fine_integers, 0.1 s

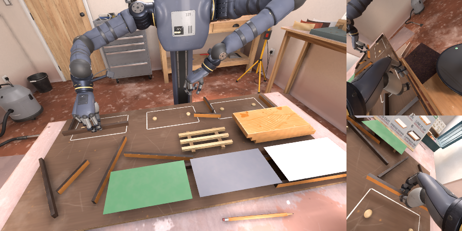R 591 -388 78, 0 1 -100, 100 10 0, 5, tips 15 38 124, 23 57 126, 5 58 124, -10 41 57, -22 41 52. L 364 24 64, 0 0 -100, 7 100 0, 22, tips 15 -28 124, 24 -65 125, 6 -66 125, -10 -40 66, -21 -39 59. Base. Camera 1061 -85 482, -78 -1 -63, 4 100 -6
59094,-38812,7837,-21055,-23232,-51,481,1492,3759,12358,2287,5675,12554,538,5805,12434,-992,4101,5723,-2159,4056,5192,36359,2359,6428,1024,31385,70,2239,1465,-2804,12401,2370,-6526,12478,597,-6560,12525,-972,-3991,6590,-2120,-3901,5933,0,0,0

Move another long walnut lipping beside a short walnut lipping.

63216,-41423,7224,-21129,-23259,-64,0,1771,5624,11653,2121,4600,12143,582,5062,12094,-995,4158,5658,-2140,4108,5144,36366,2357,6413,1028,31394,67,2265,1481,-2834,12404,2371,-6450,12484,594,-6566,12522,-977,-3986,6556,-2092,-3899,5927,8,0,-1
